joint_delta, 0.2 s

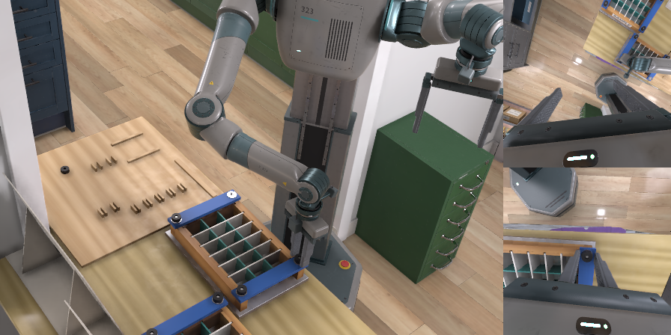R joints 65 3 -90 78 65 -84 -62, 573 88 950, 0 0 -100, 66 75 0, 35. L joints 138 48 -120 92 -60 97 -142, 576 360 1454, 0 0 -100, 0 -100 0, 128. Torso joints 925. Base. Camera 1837 225 2320, -74 -17 -65, -28 96 7

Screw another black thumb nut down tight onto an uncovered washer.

R473500540499471474786484 L500501500501500499501500 T501 B500500500
